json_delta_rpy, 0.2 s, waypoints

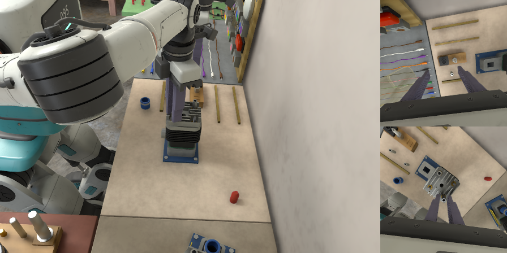R 405 -92 162, 0 0 -100, 48 -88 0, 22. L 460 220 139, 0 0 -100, 0 -100 0, 86. Base. Camera 417 -621 644, 4 71 -70, 100 2 8

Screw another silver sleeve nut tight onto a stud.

{"right": {"position": {"x": 0.1, "y": 0.2, "z": 0.2}, "rotation": {"roll": 0.0, "pitch": 0.0, "yaw": 24.7}}, "left": {"position": {"x": 0.0, "y": -0.1, "z": -0.1}}}
